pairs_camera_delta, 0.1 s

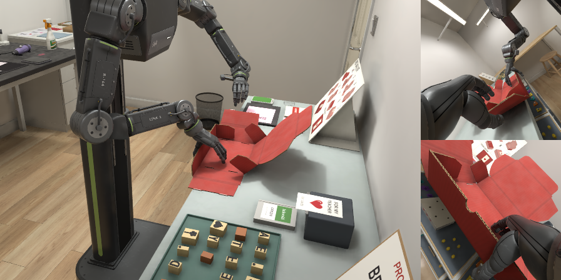R -6 62 1279, -3 90 44, 100 2 3, 81, tips 13 -7 103, 18 89 104, 3 90 105, -11 90 102, -23 87 86. L 104 -156 1509, -8 98 -15, 3 16 99, 39, tips 13 -13 105, 18 -65 105, 4 -65 105, -11 -66 102, -24 -67 92. Base. Camera 1430, 5 -90 -44

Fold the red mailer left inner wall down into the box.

R: position x=-1 y=+5 z=+2 rotation rx=+0.2 ry=-0.6 rz=+0.8 grip=-1 thumb thumb_x=+0 thumb_y=+0 thumb_z=+1 index index_x=+0 index_y=+0 index_z=+0 middle middle_x=+1 middle_y=-5 middle_z=+1 ring ring_x=+0 ring_y=+0 ring_z=+0 little little_x=+0 little_y=+1 little_z=-1 | L: position x=+1 y=+0 z=+0 grip=-1 thumb thumb_x=+1 thumb_y=-1 thumb_z=-1 index index_x=+0 index_y=+0 index_z=+0 ring ring_x=+0 ring_y=+0 ring_z=+0 | base forward=+0 left=+0 turn_left=+0.0
